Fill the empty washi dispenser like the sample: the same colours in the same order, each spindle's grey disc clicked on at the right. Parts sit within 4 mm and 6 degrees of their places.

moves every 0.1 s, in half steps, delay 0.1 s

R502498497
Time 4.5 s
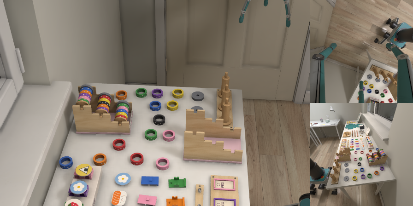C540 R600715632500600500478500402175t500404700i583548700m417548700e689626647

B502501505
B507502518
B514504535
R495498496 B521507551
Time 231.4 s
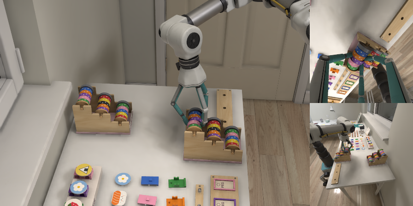C540 R531747523516597484598483492031t500465699i510509697m486509698e584664594

hold
hold
hold
hold
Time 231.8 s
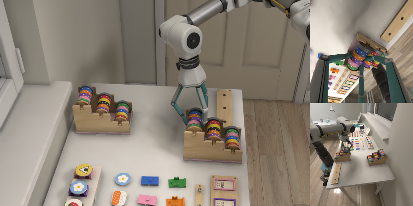C540 R531747523516597484598483492031t500465699i510509697m486509698e584664594

hold
hold
hold
hold
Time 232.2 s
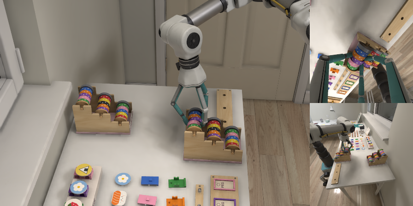C540 R531747523516597484598483492031t500465699i510509697m486509698e584664594

hold
R503502500t501524494i490488495m509488495
R504506501t500502500i499499500m501499500
R504506501t500499500i501500500m499500500
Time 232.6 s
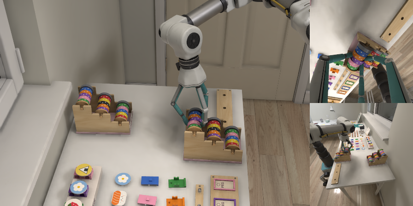C540 R531747523516597484598483492032t500465699i510510697m486509698e584664594

Rt500498500i502500500m499500500
Rt500499500i502500500m498500500
R501496498t500498500i503500500m497501500
R501482498t500492500i514505501m488506500
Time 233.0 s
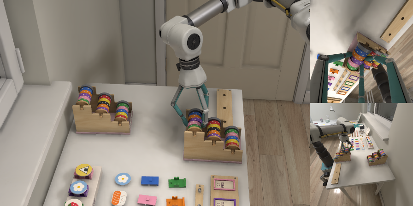C540 R531748523516597484598483492037t500461699i512511697m484510698e585664594

R501464498t500485500i528512501m477512500
R501436498t500485500i527513501m478512501
R501412498t500492500i516508501m486508501
R501400498t500500501
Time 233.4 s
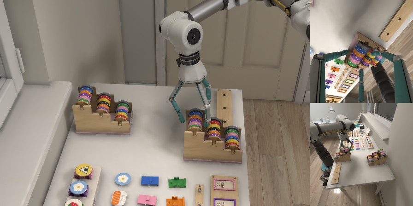C540 R531742523516597484598483492083t500446699i539523699m461522699e585663594

R502404497t500503501
R504422498t500504500
R504446498t500504500
R501468498t500504500
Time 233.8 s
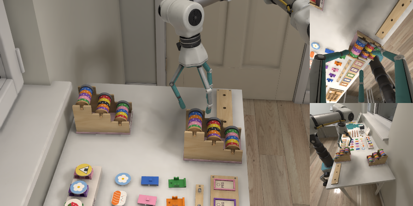C540 R531728523515597484598483492084t500449699i541524699m459524699e586661594

Rt500503500
hold
hold
hold
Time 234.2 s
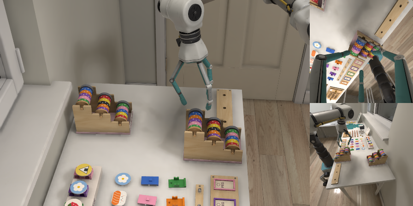C540 R531725523516597484598483492082t500452699i541524699m459524699e585661594

hold
hold
hold
hold
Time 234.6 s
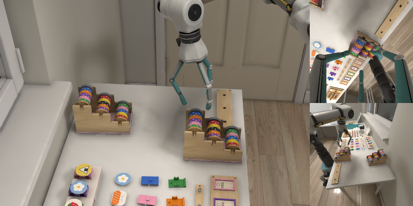C540 R531725523516597484598483492082t500452699i541524699m459524699e585661594

hold
hold
hold
hold
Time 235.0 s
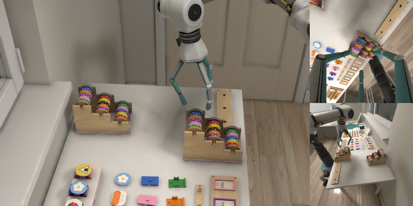C540 R531725523516597484598483492082t500452699i541524699m459524699e585661594

done
